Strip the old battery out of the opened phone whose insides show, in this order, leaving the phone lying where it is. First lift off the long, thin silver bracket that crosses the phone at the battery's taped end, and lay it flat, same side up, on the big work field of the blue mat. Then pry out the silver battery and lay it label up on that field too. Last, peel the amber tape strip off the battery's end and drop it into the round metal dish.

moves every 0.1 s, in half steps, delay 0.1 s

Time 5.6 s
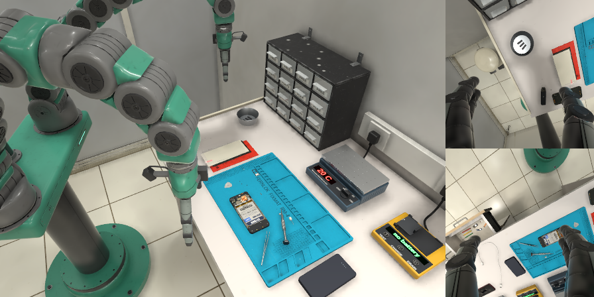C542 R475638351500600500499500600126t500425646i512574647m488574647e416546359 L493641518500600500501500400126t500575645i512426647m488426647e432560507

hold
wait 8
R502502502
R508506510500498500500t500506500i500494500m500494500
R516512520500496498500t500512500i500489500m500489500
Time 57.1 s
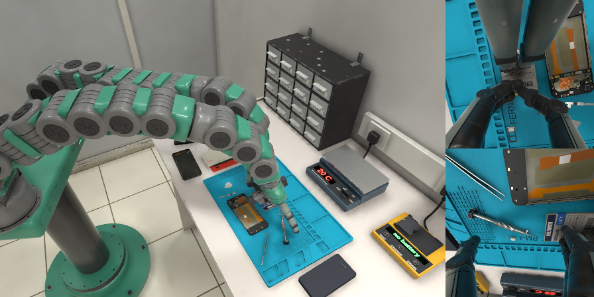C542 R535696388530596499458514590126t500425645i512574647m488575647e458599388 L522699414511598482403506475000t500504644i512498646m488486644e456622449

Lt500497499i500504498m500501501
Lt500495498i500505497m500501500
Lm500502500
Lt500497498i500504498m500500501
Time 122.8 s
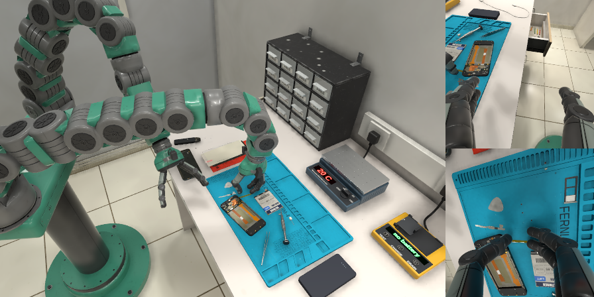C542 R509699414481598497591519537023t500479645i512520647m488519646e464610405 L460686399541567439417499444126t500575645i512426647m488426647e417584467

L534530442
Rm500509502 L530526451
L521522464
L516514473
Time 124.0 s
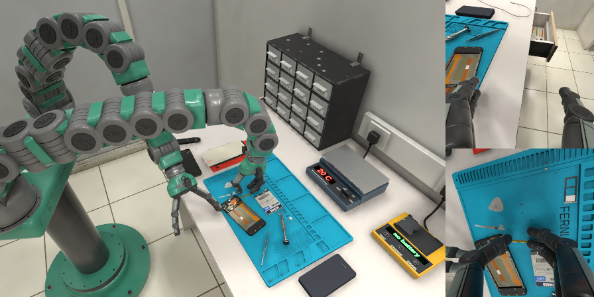C542 R509699414481598497591519537023t500479645i512520647m488519647e464610405 L471697384542567439418500443126t500575645i512426647m488426647e424596453

L509504506
L509502506
L509500506
Rm500511503 L507500506
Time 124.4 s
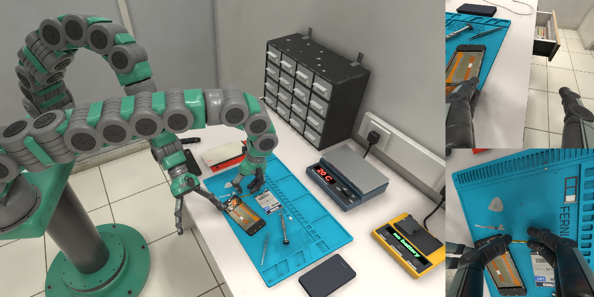C542 R509699414481598497591519537024t500479645i512520647m488519646e464610405 L473698385542567439418500443126t500575645i512426647m488426647e425597455

L507500504
L507500504
L505498503
hold
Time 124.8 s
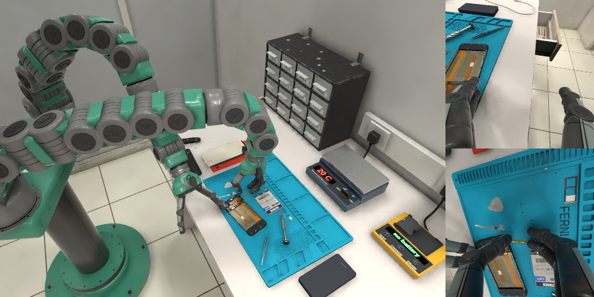C542 R509699414481598497591519537024t500479645i512520647m488519646e464610405 L474698386542567439418500443126t500575645i512426647m488426647e425597456

Rm500512503
hold
hold
R502502502
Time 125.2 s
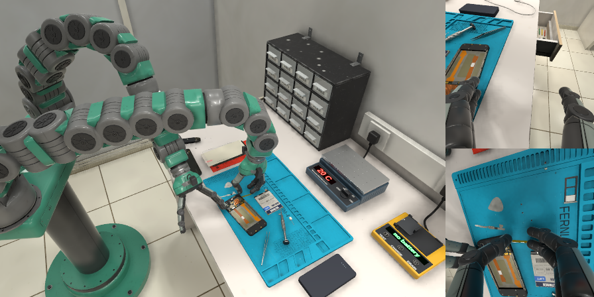C542 R509699414481598497591519537024t500479645i512520647m488519646e464610405 L474698386542567439418500443126t500575645i512426647m488426647e425597456

R503500503
R502498502m500512503
R498498502
R494500501
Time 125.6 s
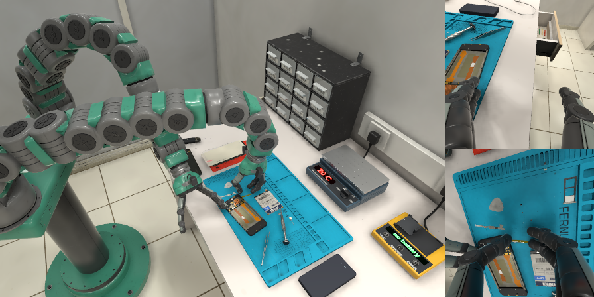C542 R509698414480598497591519537025t500479645i512520647m488522647e464610405 L474698386542567439418500443126t500575645i512426647m488426647e425597456

R492502498m500506501
R494506499m500504501
R496508499m500501501
R498510500m500499501
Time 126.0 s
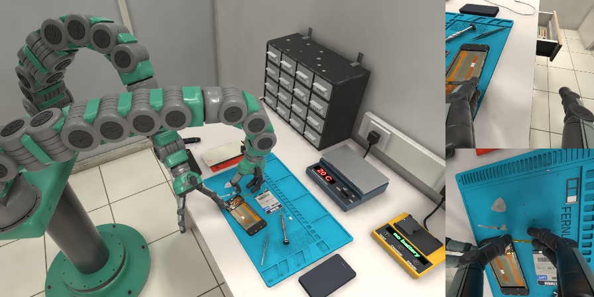C542 R508698414481598497591518537028t500479645i512520647m488527648e463608405 L474698386542567439418500443126t500575645i512426647m488426647e425597456

Rm500498501
R500510502m500497500
R502510502m500496500
R503510503m500495500
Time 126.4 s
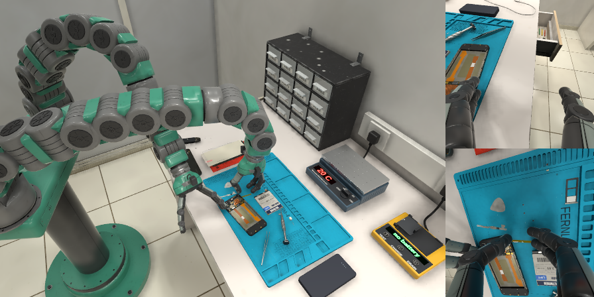C542 R508698414482598497591518537027t500479645i512520647m488525647e463608406 L474698386542567439418500443126t500575645i512426647m488426647e425597456

R503508505m500495500
R505508505
R505506505m500497500
R507506506
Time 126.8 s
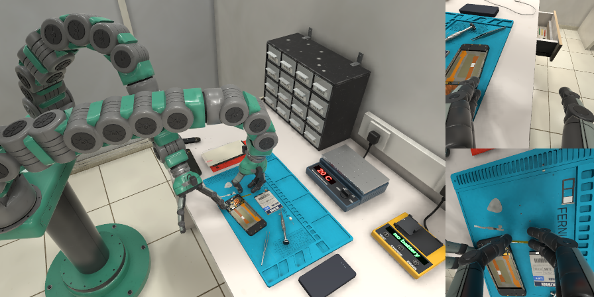C542 R509699415481598497591518537024t500479645i512520647m488520646e464611406 L474698386542567439418500443126t500575645i512426647m488426647e425597456

R507504506m500499501
R505504505
Rm500503502
Ri500502501m500505502
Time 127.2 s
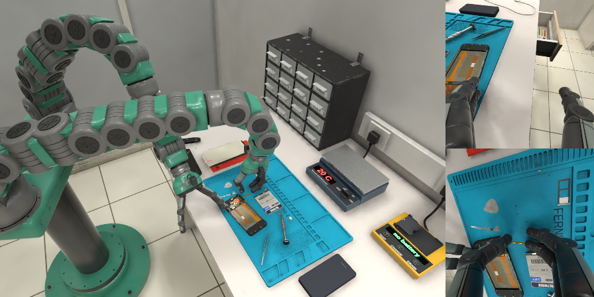C542 R511699416481598497591519537021t500479645i512518646m488515646e465613406 L474698386542567439418500443126t500575645i512426647m488426647e425597456

Ri500503501m500507502
R500500502m500508502
R500496502i500504501m500509502
R500488502500498500500m500509502
R500480498500486498500i500501500m500508502
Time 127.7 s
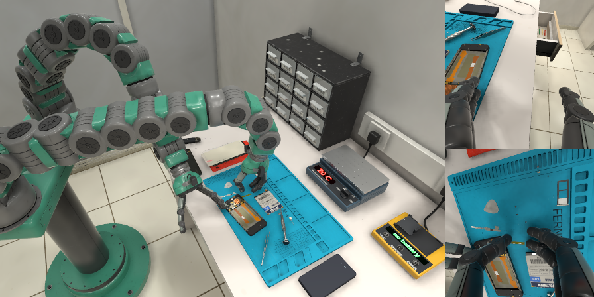C542 R511699416481598497591519537024t500479645i512521647m488519647e465613406 L474698386542567439418500443126t500575645i512426647m488426647e425597456

R503476495501472496500i500499500m500502500
R504476491501464496500m500497499
R506478491501462496500
R506482491501462496500
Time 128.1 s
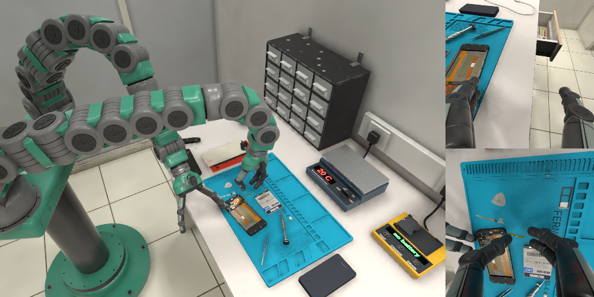C542 R511694414484599494581516557025t500479645i512520647m488522647e463608406 L474698386542567439418500443126t500575645i512426647m488426647e425597456

R509484488501464494500
R509486486501464494500
R510488484499464494500
R511492480499464496500
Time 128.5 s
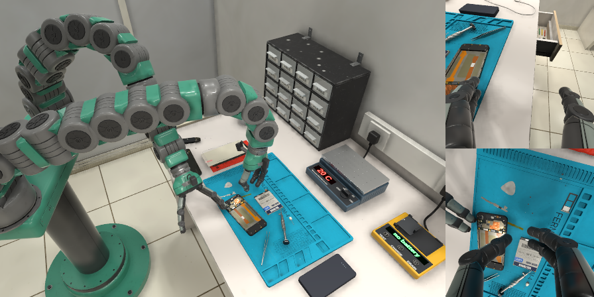C542 R513691411490599491564513576025t500479645i512520647m488521647e461603405 L474698386542567439418500443126t500575645i512426647m488426647e425597456

R511494480501462496500
R513496480501462494500
R513496480501464494500
R513498478499464496500
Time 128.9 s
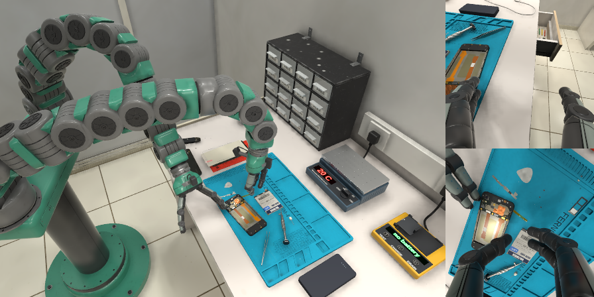C542 R516690407497599490542511590024t500479645i512520647m488521647e460600403 L474698386542567439418500443126t500575645i512426647m488426647e425597456

R513498478499464496500
R511498478501462494500
R511496478501464494500
R514494476501464494500
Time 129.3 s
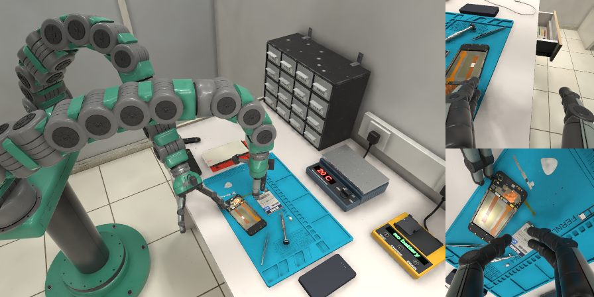C542 R518690403502599489520510597024t500479645i512520647m488521647e459599400 L474698386542567439418500443126t500575645i512426647m488426647e425597456

R515494481501464494500
R511498478501462494500
R511500478499462496500
R513498478499464496500
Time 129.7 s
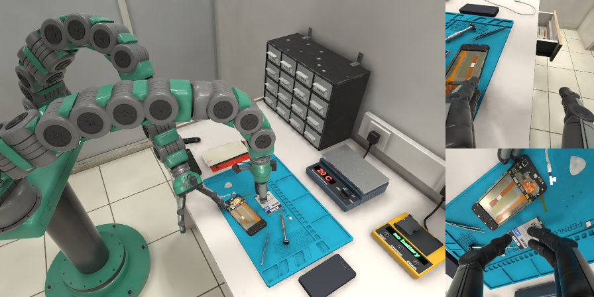C542 R521689398509599491491509599024t500479645i512520647m488521647e457596396 L474698386542567439418500443126t500575645i512426647m488426647e425597456

R513498478501464494500
R513498478501464494500
R514496476501464494500
R513496478501464494500
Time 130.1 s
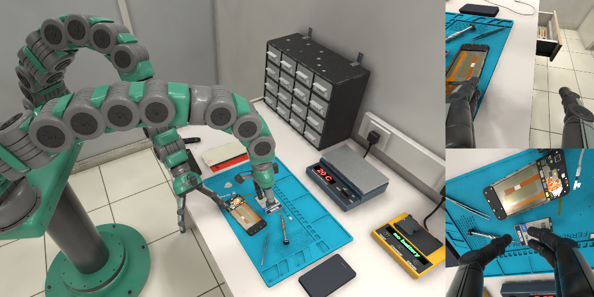C542 R524688394514599495467510594024t500479645i512520647m488521647e456595391 L474698386542567439418500443126t500575645i512426647m488426647e425597456

R511496478501466496500
R507498485500478498500
R503498495500490498500
hold
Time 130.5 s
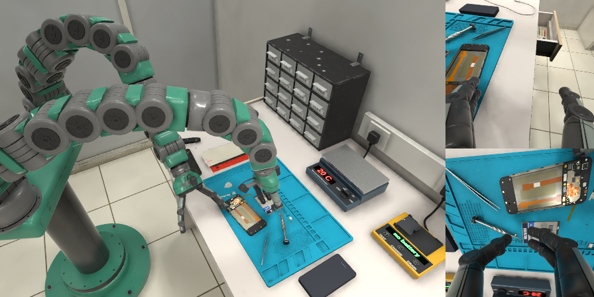C542 R526688391517599498452510587024t500479645i512520647m488521647e456594387 L474698386542567439418500443126t500575645i512426647m488426647e425597456

hold
hold
Rt500487503i500512502m500512502
Rt500460502i500540502m500537502
Rt500436491i500558495m500562493
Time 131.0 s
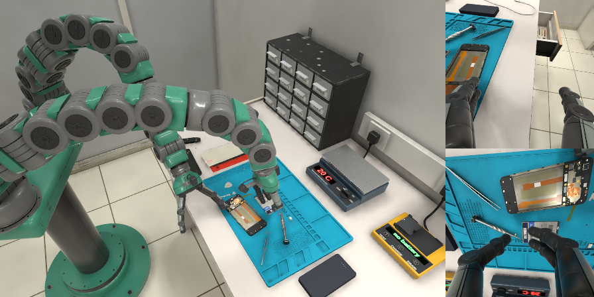C542 R526688391517598498452510587035t500473647i512525648m488526648e456594387 L474698386542567439418500443126t500575645i512426647m488426647e425597456

Rt500436481i500567482m500567482
Rt500455479i500548480m500545483
Rt500476485i500530483m500528484
Rt500489492
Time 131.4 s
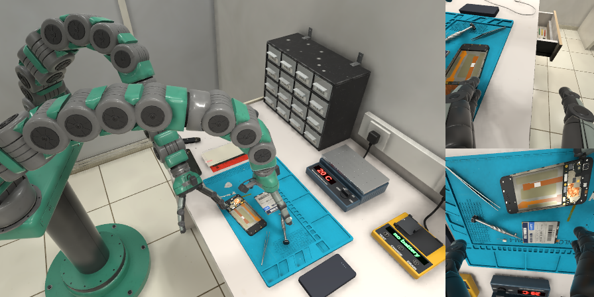C542 R526688391517598498452510587126t500406632i512597633m488596634e456594387 L474698386542567439418500443126t500575645i512426647m488426647e425597456

Ri500505496
hold
hold
R500512500t500500499
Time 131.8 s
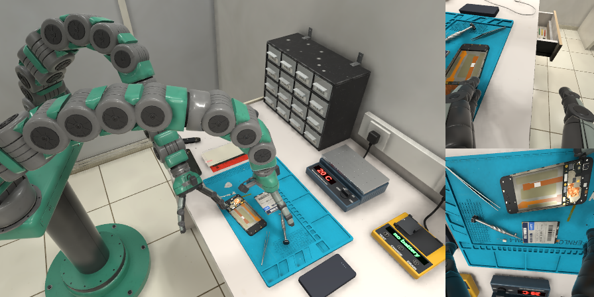C542 R526688391517598498452510587126t500398626i512602629m488602629e456594387 L474698386542567439418500443126t500575645i512426647m488426647e425597456

R500528500
R500540500
R500542500
R498538500
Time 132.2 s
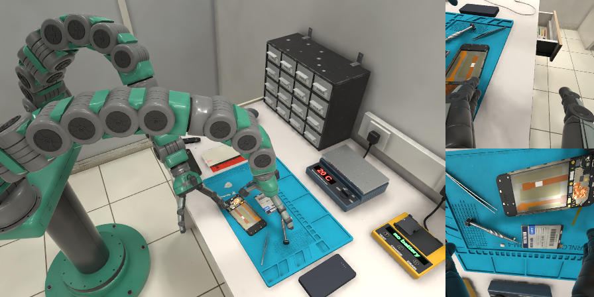C542 R526693391517598498452510587126t500398626i512602629m488602629e457597387 L474698386542567439418500443126t500575645i512426647m488426647e425597456

R498532500
R500522502
R500510502
hold
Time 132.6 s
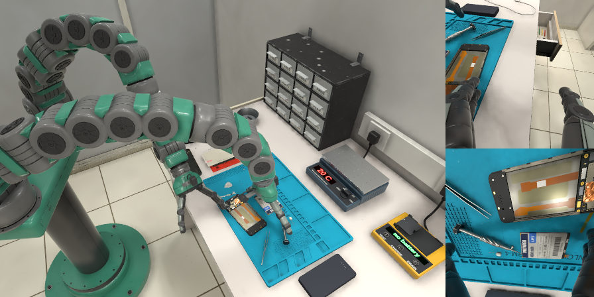C542 R526699391517598498452510587126t500398626i512602629m488602629e458601387 L474698386542567439418500443126t500575645i512426647m488426647e425597456

hold
R502502500500500498500
R500508498507500489500
R499512494510500482500
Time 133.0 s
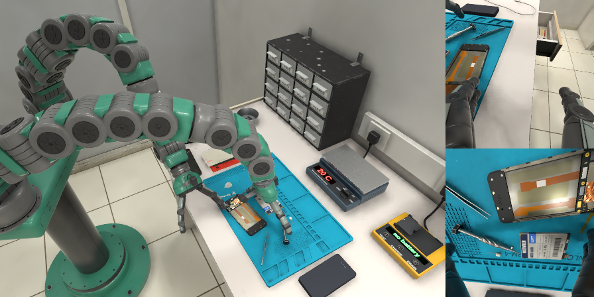C542 R526699391518598498452510587126t500398626i512602629m488602629e458601387 L474698386542567439418500443126t500575645i512426647m488426647e425597456

R495512493507500485500
R498508498
R498508500
R498508500
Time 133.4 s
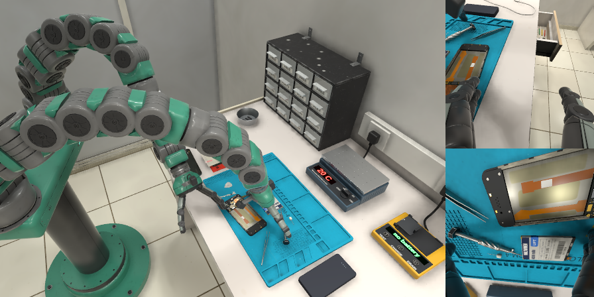C542 R526702390526596503453510588126t500398626i512603628m488602629e455599386 L474698386542567439418500443126t500575645i512426647m488426647e425597456

R500506500
R503506503
R505506503
R507504504
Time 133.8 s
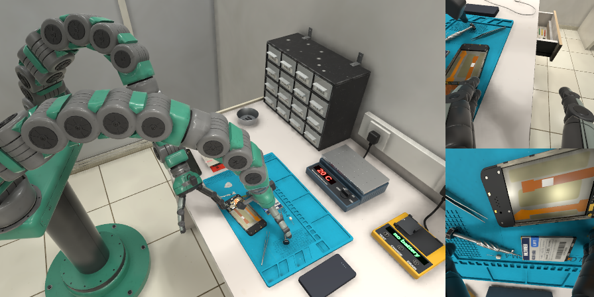C542 R527702391526597504452509587126t500398626i512604627m488602629e456600385 L474698386542567439418500443126t500575645i512426647m488426647e425597456

R509504504i500498502
R511504505i500497502
R511502505
R511502505i500496503
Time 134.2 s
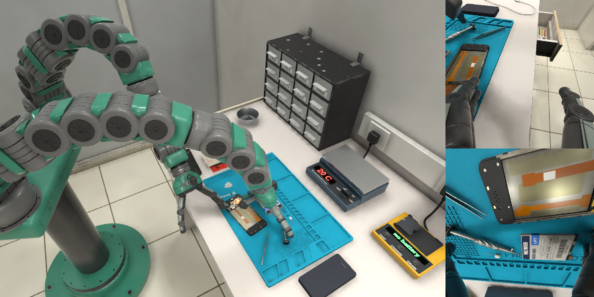C542 R528702391525597504452509587126t500398626i512604627m488602629e457601385 L474698386542567439418500443126t500575645i512426647m488426647e425597456

hold
R504504501i500497502
hold
hold
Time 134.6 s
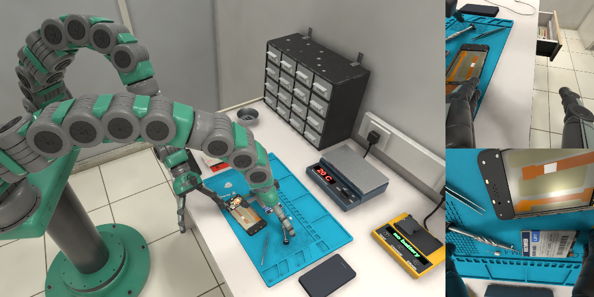C542 R529702392525597504452509587126t500398626i512602628m488602629e457602385 L474698386542567439418500443126t500575645i512426647m488426647e425597456

R500500500 L497496497t500494500i500505500m500505500
R500494500 L490490498502500500500t500489500i500511500m500511500
R500488498 L485476513509500506500t500488500i500511500m500511500
R500484498 L485466531518502512500t500490499i500510499m500510499
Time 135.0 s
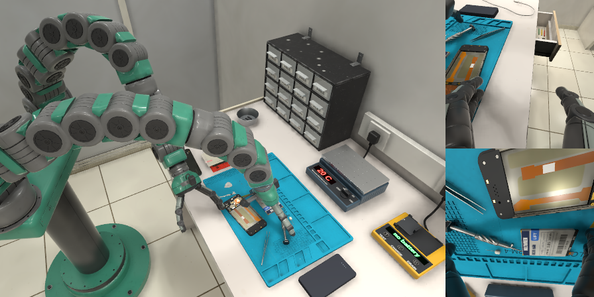C542 R529701392526597504453509588126t500398626i512600630m488602629e457601386 L473696386542568440418500443116t500567646i512434647m488434647e425596455

R494486499498500502500i500502499 L491464541521502515500t500493499i500511499m500510499
R488490499497502503500i500503498 L496468544524500514500t500494500i500511500m500510500e482478551
R482496498497502505500 L496476544524500514500t500495500i500512500m500511500e484482533
R474496496496500507500 L505480550527500516500t500494500i500513497m500512499e488482516
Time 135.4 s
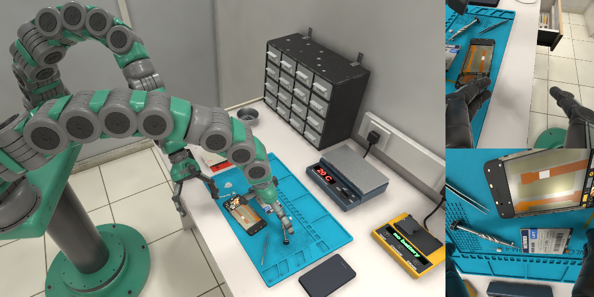C542 R527699392524597502453510588126t500398626i512602629m488602629e456599387 L471689396534580451417501444092t500557645i512448647m488447647e420589467

R466496494493500511500 L517484561530500521500t500493500i500512494m500511496e496480499
R456494494493502513500 L528494568532500522500t500492500i500512488m500512490e510478474
R450496495493502515500 L540500567532500520500t500491499i500505493m500506493e516484455
R450498495492502517500 L547504566534500520500t500491496i500504494m500505493
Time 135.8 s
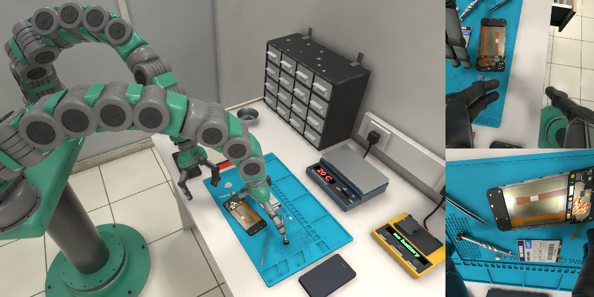C542 R518698390517599497453510588126t500398626i512602629m488602629e453595389 L476688409522592467417500445068t500549645i512464637m488462639e421587465

R452500495490502516500 L547504566534500520500t500491493m500503496
R458502495490502516500 L549502566534500520500t500492491
R462504495493502515500 L549504566535500518500t500495493m500501498e538520423
R476512497 L542504557531500515500t500496496m500499500e542522434
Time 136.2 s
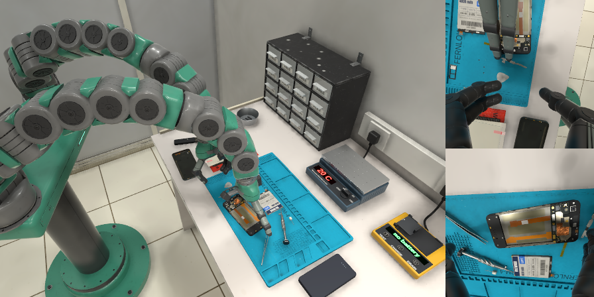C542 R510698389508599492453511588126t500398626i512602629m488602629e452593392 L484688421510598484416500445056t500538638i512465635m488465635e425588456

R488518497 L536506551527500514500t500498502i500503499m500503499
R496520499500500502500 L530506542522500513500t500501502i500500499m500500499
R500514500 L523506532518500510500t500500499m500501500
R502508498 L514502518t500500496i500498500m500499500
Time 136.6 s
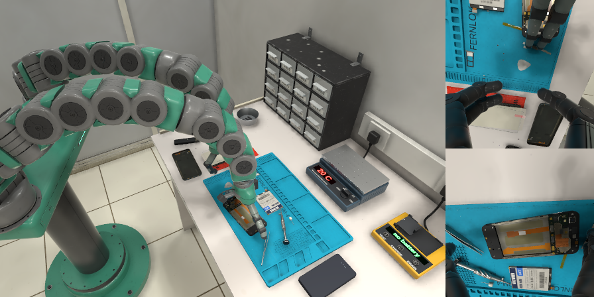C542 R508701389505599491453511588126t500398626i512602629m488602629e452595392 L491689431500600500416500446053t500537637i512466634m488466634e433594445

R504504493
R504502493
R506500493
R506500493
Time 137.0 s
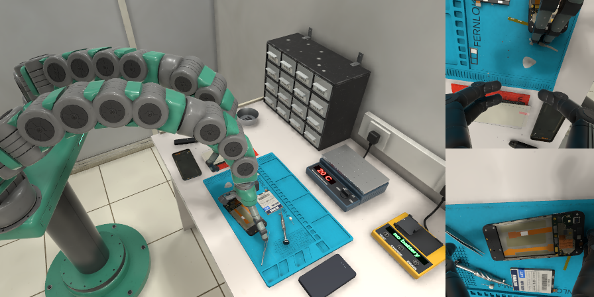C542 R509701388505599491453511588126t500398626i512602629m488603629e453596391 L492689433499600504416501446054t500536633i512465634m488465635e435597442

R506502491m500499500
R505502489
R507502489
R507500489 L500500502
